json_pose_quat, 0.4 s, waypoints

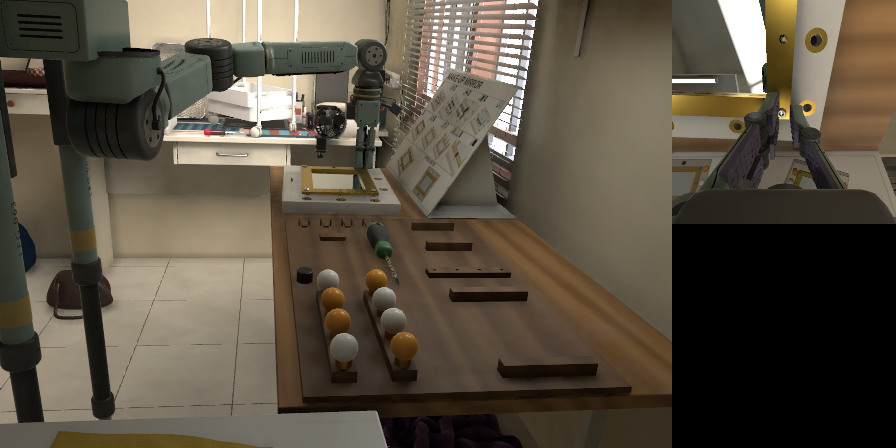R 657 464 56, 1 0 -100, -4 100 0, 12. Base. Camera 492 -881 366, 8 94 -33, 100 -6 5
{"arm": {"position": [0.657, 0.464, 0.056], "rotation": [0.005, -0.022, 1.000, 0.001], "gripper": 0.012}, "base": [0.000, 0.000, 0.000]}

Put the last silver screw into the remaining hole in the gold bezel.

{"arm": {"position": [0.656, 0.462, 0.057], "rotation": [0.002, -0.478, 0.878, -0.001], "gripper": 0.013}}
